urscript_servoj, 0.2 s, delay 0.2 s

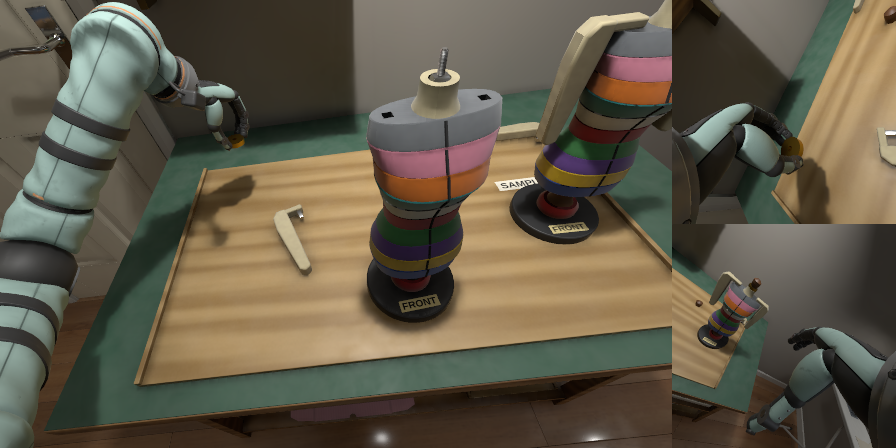R joints 112 117 -40 111 143 -109 62, 422 -372 407, 17 2 -98, 98 8 17, 81, tips 13 -20 98, 18 98 99, 3 99 100. L joints 60 62 -3 96 95 -114 54, 624 360 155, 0 1 -100, -99 11 0, 25, tips 13 -19 104, 18 -57 105, 4 -58 105. Torso joints 109. Base. Head 18 31. Camera 245 28 442, 60 27 -75, 29 -95 -10
servoj([1.9550, 2.0335, -0.6969, 1.9293, 2.4960, -1.8990, 1.0834]) # right
rq_move(0) # right
set_thumb([0.013, -0.020, 0.098]) # right
set_index([0.018, 0.098, 0.099]) # right
set_middle([0.003, 0.099, 0.100]) # right
servoj([1.0429, 1.0765, -0.0446, 1.6720, 1.6647, -1.9898, 0.9359]) # left
rq_move(175) # left
set_thumb([0.013, -0.019, 0.104]) # left
set_index([0.018, -0.057, 0.105]) # left
set_middle([0.004, -0.058, 0.105]) # left
set_torso([0.109])
set_base([0.000, 0.000, 0.0000])
set_head([0.3165, 0.5489])

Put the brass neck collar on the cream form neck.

servoj([1.9533, 2.0375, -0.7021, 1.9329, 2.4932, -1.8897, 1.0780]) # right
set_index([0.018, 0.099, 0.098]) # right
servoj([1.3115, 1.0696, -0.1877, 1.7071, 1.9070, -2.1480, 1.0731]) # left
rq_move(221) # left
set_thumb([0.014, -0.031, 0.101]) # left
set_index([0.018, -0.051, 0.103]) # left
set_middle([0.004, -0.053, 0.104]) # left
set_torso([0.110])
set_base([0.000, 0.000, -0.0004])
set_head([0.3145, 0.5489])
